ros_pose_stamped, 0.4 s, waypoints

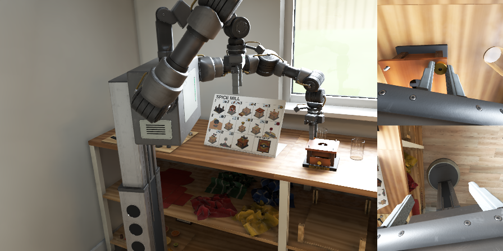R 316 -19 467, 0 0 -100, 0 -100 0, 110. L 634 423 113, 1 0 -100, 49 87 0, 23. Base. Camera 451 -1261 755, -24 91 -33, 97 23 -6
right_pose: {position: {x: 0.3164, y: -0.0189, z: 0.4674}, orientation: {x: -1.000, y: 0.000, z: 0.000, w: 0.000}}
right_gripper: {position: 0.1100}
left_pose: {position: {x: 0.6339, y: 0.4232, z: 0.1125}, orientation: {x: 0.253, y: 0.967, z: -0.001, w: 0.003}}
left_gripper: {position: 0.0233}
base: {forward: 0.0000, left: 0.0000, turn_left: 0.000}

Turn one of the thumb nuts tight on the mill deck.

right_pose: {position: {x: 0.3163, y: -0.0187, z: 0.4681}, orientation: {x: -1.000, y: 0.000, z: 0.000, w: 0.000}}
left_pose: {position: {x: 0.6333, y: 0.4238, z: 0.1122}, orientation: {x: 0.685, y: 0.729, z: -0.001, w: 0.001}}
left_gripper: {position: 0.0002}
base: {forward: 0.0002, left: 0.0000, turn_left: 0.000}
